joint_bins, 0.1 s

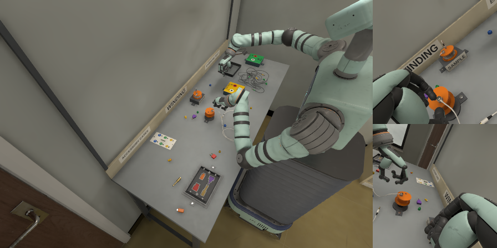R joints 59 60 -59 75 148 -68 -29, 522 -213 165, -22 31 -93, 49 86 17, 0, tips 18 37 68, 15 40 104, 5 36 63. L joints 29 9 -42 109 31 -108 91, 442 -7 99, 6 -16 -98, -100 -3 -6, 7, tips 15 -25 91, 15 -54 92, 5 -36 62. Torso joints 297. Base. Camera 163 737 906, 36 -52 -77, -85 -53 -3

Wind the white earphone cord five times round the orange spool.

128 128 128 128 128 128 128 0 128 128 128 128 128 128 128 128 128 135 122 121 117 130 115 135 22 128 128 128 128 128 128 128 128 128 128 128 128 128
